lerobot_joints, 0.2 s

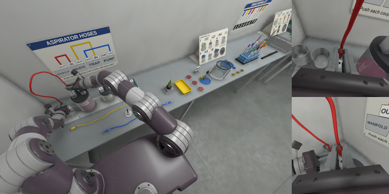R joints -24 67 3 60 114 37 48, 661 211 286, 48 82 -33, 86 -50 0, 15. L joints 19 41 65 46 153 41 13, 651 324 155, 92 0 -39, 0 -100 -1, 15. Torso joints 851. Base. Camera 8 -30 865, 50 -26 -83, -45 -89 0
{"right_j1.pos": -23.8, "right_j2.pos": 67.1, "right_j3.pos": 3.0, "right_j4.pos": 59.8, "right_j5.pos": 113.6, "right_j6.pos": 37.3, "right_j7.pos": 47.9, "right_grip.pos": 15, "left_j1.pos": 19.2, "left_j2.pos": 41.2, "left_j3.pos": 64.6, "left_j4.pos": 46.3, "left_j5.pos": 153.0, "left_j6.pos": 41.2, "left_j7.pos": 12.7, "left_grip.pos": 15, "t1.pos": 850.9, "forward.pos": 0.0, "left.pos": 0.0, "turn_left.pos": 0.0}

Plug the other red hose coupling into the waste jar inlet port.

{"right_j1.pos": -24.2, "right_j2.pos": 66.7, "right_j3.pos": 3.8, "right_j4.pos": 60.5, "right_j5.pos": 115.4, "right_j6.pos": 37.5, "right_j7.pos": 45.9, "right_grip.pos": 0, "left_j1.pos": 18.3, "left_j2.pos": 41.9, "left_j3.pos": 65.0, "left_j4.pos": 45.7, "left_j5.pos": 154.5, "left_j6.pos": 41.6, "left_j7.pos": 11.8, "left_grip.pos": 0, "t1.pos": 850.9, "forward.pos": 0.1, "left.pos": 0.0, "turn_left.pos": 0.0}
